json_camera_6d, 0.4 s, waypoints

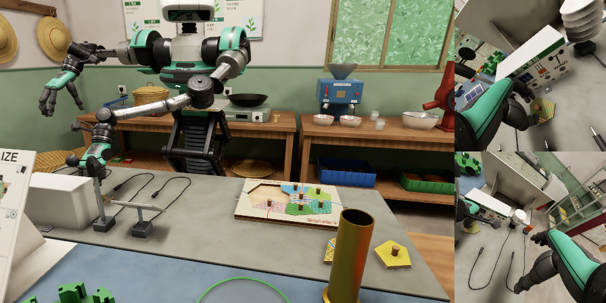R -578 -149 934, 1 94 34, -46 31 -83, 96, tips 15 -12 123, 21 106 124, 4 106 125, -13 107 122, -28 104 102. L -421 109 826, 0 94 35, 10 -35 93, 32, tips 15 -23 124, 24 -70 126, 7 -70 126, -10 -40 66, -21 -39 60. Base. Camera 445, -1 -94 -35
{"right": {"position": [-0.578, -0.149, 0.934], "rotation": [0.886, 0.150, -0.439, -0.464, 0.306, -0.831], "gripper": 0.096, "thumb": [0.015, -0.012, 0.123], "index": [0.021, 0.106, 0.124], "middle": [0.004, 0.106, 0.125], "ring": [-0.013, 0.107, 0.122], "little": [-0.028, 0.104, 0.102]}, "left": {"position": [-0.421, 0.109, 0.826], "rotation": [-0.995, -0.033, 0.089, 0.095, -0.346, 0.933], "gripper": 0.032, "thumb": [0.015, -0.023, 0.124], "index": [0.024, -0.070, 0.126], "middle": [0.007, -0.070, 0.126], "ring": [-0.010, -0.040, 0.066], "little": [-0.021, -0.039, 0.060]}, "base": [0.000, 0.000, 0.000]}

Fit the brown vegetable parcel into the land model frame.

{"right": {"position": [-0.578, -0.149, 0.933], "rotation": [0.886, 0.150, -0.439, -0.464, 0.305, -0.831], "gripper": 0.096, "thumb": [0.015, -0.012, 0.123], "index": [0.021, 0.106, 0.124], "middle": [0.004, 0.106, 0.125], "ring": [-0.013, 0.107, 0.122], "little": [-0.028, 0.104, 0.102]}, "left": {"position": [-0.420, 0.128, 0.830], "rotation": [-0.996, -0.033, 0.088, 0.094, -0.347, 0.933], "gripper": 0.019, "thumb": [0.015, -0.029, 0.124], "index": [0.024, -0.063, 0.126], "middle": [0.007, -0.063, 0.126], "ring": [-0.010, -0.040, 0.066], "little": [-0.021, -0.039, 0.059]}, "base": [0.000, 0.000, 0.000]}
